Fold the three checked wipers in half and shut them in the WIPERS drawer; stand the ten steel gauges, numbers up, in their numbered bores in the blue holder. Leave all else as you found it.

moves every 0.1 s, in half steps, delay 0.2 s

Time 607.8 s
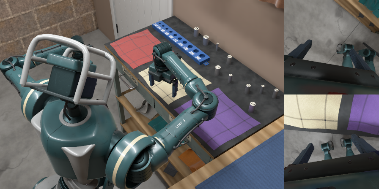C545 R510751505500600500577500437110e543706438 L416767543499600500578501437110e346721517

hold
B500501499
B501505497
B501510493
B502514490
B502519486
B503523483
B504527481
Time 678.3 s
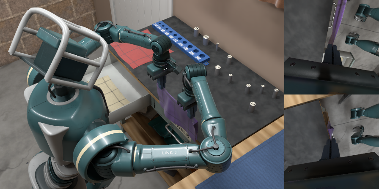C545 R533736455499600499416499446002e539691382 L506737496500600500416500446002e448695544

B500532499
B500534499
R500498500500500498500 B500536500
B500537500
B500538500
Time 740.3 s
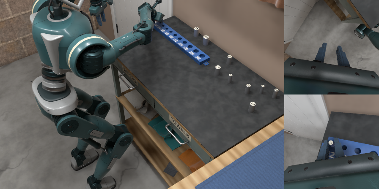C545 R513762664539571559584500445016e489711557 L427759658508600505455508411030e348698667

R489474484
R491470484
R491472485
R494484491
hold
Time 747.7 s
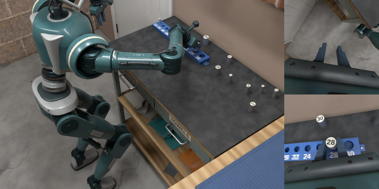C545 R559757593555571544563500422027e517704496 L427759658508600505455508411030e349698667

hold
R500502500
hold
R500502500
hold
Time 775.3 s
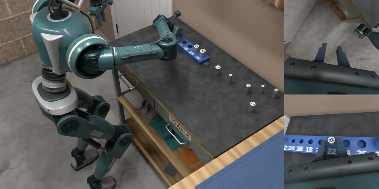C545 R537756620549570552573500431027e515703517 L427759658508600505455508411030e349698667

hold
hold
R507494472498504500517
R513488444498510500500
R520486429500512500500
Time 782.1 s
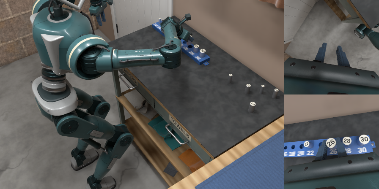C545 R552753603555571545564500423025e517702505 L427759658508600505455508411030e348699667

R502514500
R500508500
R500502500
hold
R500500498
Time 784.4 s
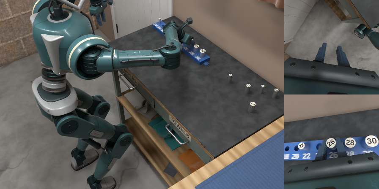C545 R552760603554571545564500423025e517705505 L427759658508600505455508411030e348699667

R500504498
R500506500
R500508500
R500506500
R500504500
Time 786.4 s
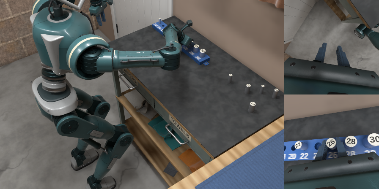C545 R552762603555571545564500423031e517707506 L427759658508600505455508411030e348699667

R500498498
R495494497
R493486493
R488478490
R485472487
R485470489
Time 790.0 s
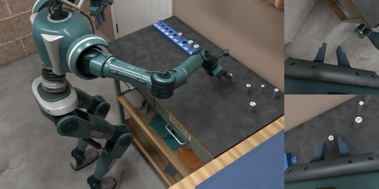C545 R588758533567571521530500405034e508702462 L427759658508600505455508411030e348699667

R511514504
R513514504
R513514504
R513514505500500500490
R513514504
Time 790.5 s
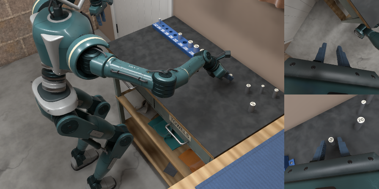C545 R591761534567571522530500405034e509703465 L427759658508600505455508411030e348699667

R511514504
hold
hold
hold
R502500500500500498476
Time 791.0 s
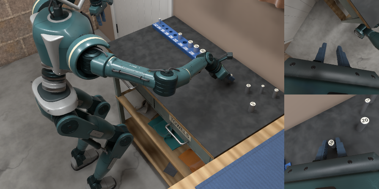C545 R593764535567571521530500405024e510704467 L427759658508600505455508411030e348699667

R502500500
hold
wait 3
R498486498500500502500
R494472501
R484460509500496500500
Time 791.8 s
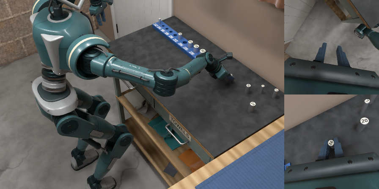C545 R593764535568571521530500405015e510704467 L427759658508600505455508411030e348699667

R469458520500492500500
R453460532500490500500
R444466544500490500500
R444476554500490500500
R446486558500488500500e509488515
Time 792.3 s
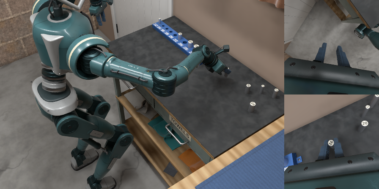C545 R585754540566571525536500407015e509701464 L427759658508600505455508411030e348699667

R445492562500488502500
R443492562500488502500
R442494569500488500500
R443496571500488500500
R444496575500488500500
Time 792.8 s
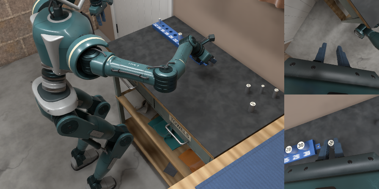C545 R570751556563571532545500411015e511699469 L427759658508600505455508411030e348699667

R444498575500488500500
R444500579500488500500
R446500578500488500500
R448498578500488500500
R449498580502488500500e511496563
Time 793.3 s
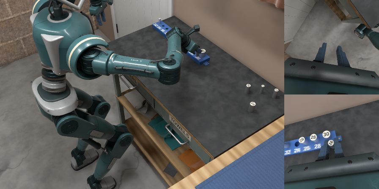C545 R555750576559571538555500416015e516700483 L427759658508600505455508411030e348699667

R449500580500488500500
R449500580500488500500
R448500578500490500500
R448498578500490500500
R450498577500488500500
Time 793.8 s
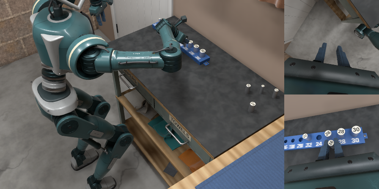C545 R542750597555571544563500423015e517700501 L427759658508600505455508411030e348699667

R450500577502488500500
R450500575502490500500
R452498575500490500500
R455500579500490500500
R460502584500490500500
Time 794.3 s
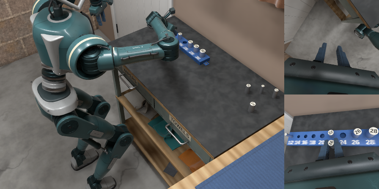C545 R528750618550571550570500429015e515701520 L427759658508600505455508411030e349699667

R468504586500490500500
R476506584502490502500
R490508573502492500500
R504512560500492500500
R515516544500494500500
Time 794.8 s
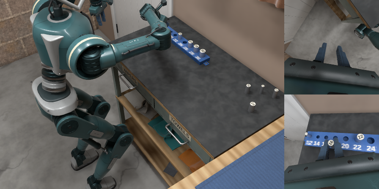C545 R520751640545571554576501435015e507703538 L427759658508600505455508411030e349699667

R520520531502496500500
R515522513
R505520503
R502512500
R500504500
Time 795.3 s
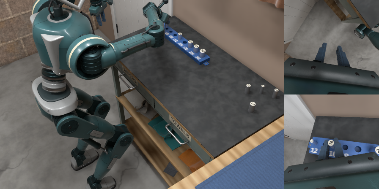C545 R523756649543571556579500438015e503706544 L427759658508600505455508411030e348699667

hold
hold
R502500500
R502502502
R502502502
R502502500
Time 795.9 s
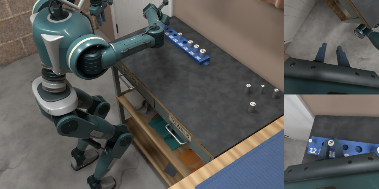C545 R523757649543571556579500438015e502707544 L427759658508600505455508411030e348699667

R502502500
R500504500
hold
R500504500
hold
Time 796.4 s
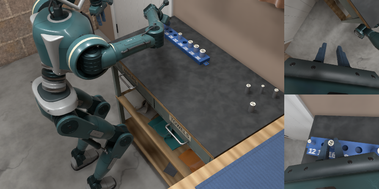C545 R523758649543571556579500438015e502707544 L427759658508600505455508411030e348699667

R500504500
hold
R500502500
R500502500
R500504500
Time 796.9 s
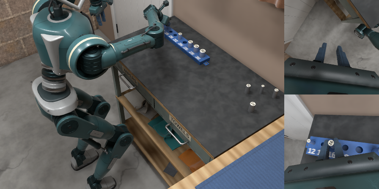C545 R523759649543571556579500438015e502708544 L427759658508600505455508411030e348699667

hold
R498506498
R498506498
R498506498
R500496500
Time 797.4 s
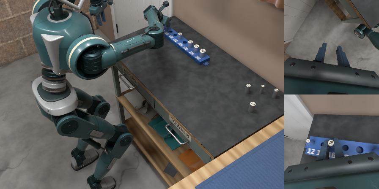C545 R523760649544570556579500438015e502708544 L427759658508600505455508411030e348699667

hold
hold
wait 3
R498500498
R498502498
R498504498
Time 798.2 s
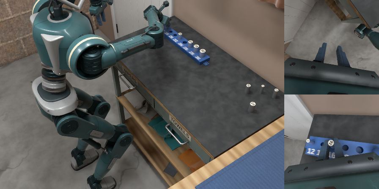C545 R523760649543571556579500438015e502708545 L427759658508600505455508411030e348699667

hold
R500506500
R498508500
R498506498
R500506498
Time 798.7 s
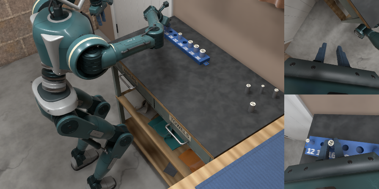C545 R523761649543571556579500438015e502709545 L427759658508600505455508411030e348699667

R500506498
R498506500
R498504500
R498504498
R500504498
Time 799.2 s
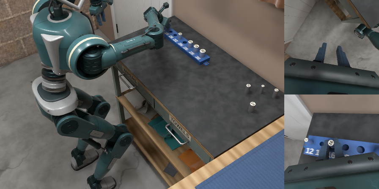C545 R523762649544571556579500438015e502709545 L427759658508600505455508411030e348699667

hold
R500504498
hold
R500506498
R498508500
R498510500
R500500500
hold
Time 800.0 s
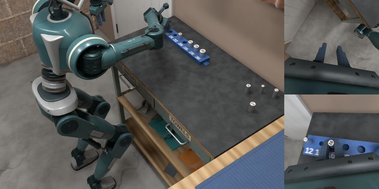C545 R523763649544570556579500438015e502710545 L427759658508600505455508411030e348699667

hold
hold
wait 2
R500500498500500500510
R500500498500500500506
hold
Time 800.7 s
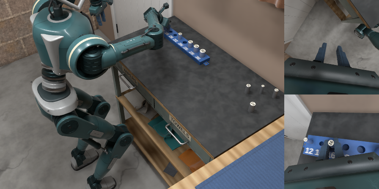C545 R523763649543571556579500438015e502709545 L427759658508600505455508411030e348699667

R500500500
R498498500
R495490495
R492482491
R491474485
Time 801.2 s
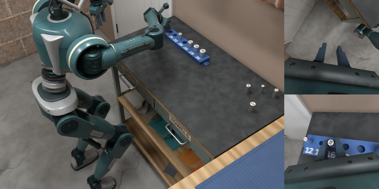C545 R523762649543571556579500438021e502709544 L427759658508600505455508411030e348699667

R489470484
R489468484
R491478487
R495488495
R498498500498500500500
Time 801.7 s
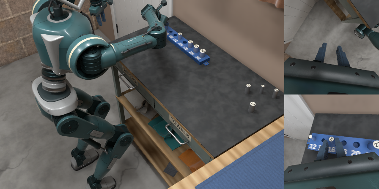C545 R520755645543571556579501438021e505705540 L427759658508600505455508411030e348699667

hold
R500500500
R503498485500502500517
R508492458500506500500
R513488434500510500500
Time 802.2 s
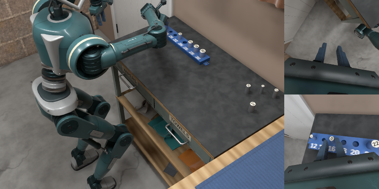C545 R520754644544571555578500438022e506704540 L427759658508600505455508411030e348699667

R518488425500512500500
R523490424500514500500
R532494424500512500500
R538498423500512500500
R541502422500510500500
